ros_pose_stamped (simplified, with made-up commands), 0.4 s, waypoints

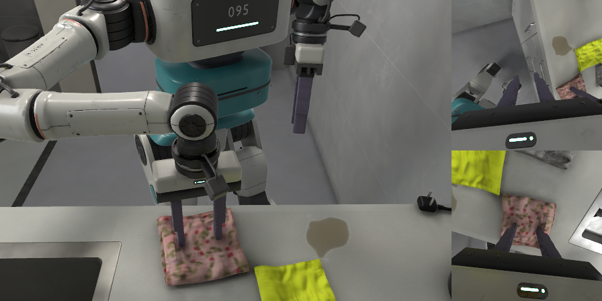R 418 -224 28, 0 0 -100, -26 -96 0, 55. L 320 55 120, 19 -11 -98, 79 -57 22, 41. Camera 791 -388 551, -67 39 -63, 48 88 2
right_pose: {position: {x: 0.4175, y: -0.2242, z: 0.0282}, orientation: {x: 0.991, y: -0.133, z: -0.001, w: 0.000}}
right_gripper: {position: 0.0549}
left_pose: {position: {x: 0.3204, y: 0.0546, z: 0.1198}, orientation: {x: 0.885, y: 0.453, z: 0.058, w: 0.094}}
left_gripper: {position: 0.0410}

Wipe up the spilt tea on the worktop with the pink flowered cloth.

right_pose: {position: {x: 0.4175, y: -0.2241, z: 0.0162}, orientation: {x: 0.992, y: -0.128, z: 0.002, w: 0.000}}
left_pose: {position: {x: 0.3029, y: 0.0643, z: 0.1018}, orientation: {x: 0.849, y: 0.514, z: 0.063, w: 0.104}}
left_gripper: {position: 0.0360}
